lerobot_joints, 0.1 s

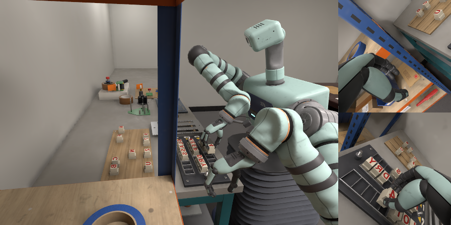R joints 136 22 -96 125 103 -97 164, 365 68 66, 0 0 -100, 100 0 0, 18, tips 12 24 104, 18 54 105, 3 55 105. L joints 29 60 22 134 113 -136 85, 448 349 121, 0 0 -100, -100 0 0, 34, tips 13 -16 104, 18 -63 106, 4 -63 105. Torso joints 137. Base. Camera 637 689 470, -14 -92 -37, -99 15 2
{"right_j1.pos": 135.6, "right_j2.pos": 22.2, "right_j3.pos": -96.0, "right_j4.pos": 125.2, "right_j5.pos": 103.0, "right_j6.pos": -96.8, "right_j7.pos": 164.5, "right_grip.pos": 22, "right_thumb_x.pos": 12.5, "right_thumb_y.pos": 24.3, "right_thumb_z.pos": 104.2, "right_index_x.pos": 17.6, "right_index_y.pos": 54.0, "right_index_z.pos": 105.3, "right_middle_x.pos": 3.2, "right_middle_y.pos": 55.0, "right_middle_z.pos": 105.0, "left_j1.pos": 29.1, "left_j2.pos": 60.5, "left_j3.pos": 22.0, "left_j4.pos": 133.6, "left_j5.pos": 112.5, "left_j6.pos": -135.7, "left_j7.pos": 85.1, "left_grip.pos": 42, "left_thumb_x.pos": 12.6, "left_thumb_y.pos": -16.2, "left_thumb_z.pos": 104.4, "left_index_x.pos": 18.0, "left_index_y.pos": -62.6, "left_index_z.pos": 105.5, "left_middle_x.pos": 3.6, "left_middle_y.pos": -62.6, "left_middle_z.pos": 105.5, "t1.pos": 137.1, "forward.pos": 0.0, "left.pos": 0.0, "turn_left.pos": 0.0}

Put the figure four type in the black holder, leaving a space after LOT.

{"right_j1.pos": 134.3, "right_j2.pos": 20.3, "right_j3.pos": -97.9, "right_j4.pos": 125.0, "right_j5.pos": 100.2, "right_j6.pos": -96.6, "right_j7.pos": 167.3, "right_grip.pos": 3, "right_thumb_x.pos": 13.5, "right_thumb_y.pos": 33.3, "right_thumb_z.pos": 102.2, "right_index_x.pos": 17.6, "right_index_y.pos": 48.1, "right_index_z.pos": 103.3, "right_middle_x.pos": 3.2, "right_middle_y.pos": 51.8, "right_middle_z.pos": 103.9, "left_j1.pos": 29.1, "left_j2.pos": 60.5, "left_j3.pos": 22.0, "left_j4.pos": 133.6, "left_j5.pos": 112.5, "left_j6.pos": -135.7, "left_j7.pos": 85.2, "left_grip.pos": 42, "left_thumb_x.pos": 12.7, "left_thumb_y.pos": -15.8, "left_thumb_z.pos": 104.5, "left_index_x.pos": 17.9, "left_index_y.pos": -62.3, "left_index_z.pos": 105.5, "left_middle_x.pos": 3.6, "left_middle_y.pos": -62.7, "left_middle_z.pos": 105.4, "t1.pos": 137.1, "forward.pos": 0.0, "left.pos": 0.0, "turn_left.pos": 0.0}
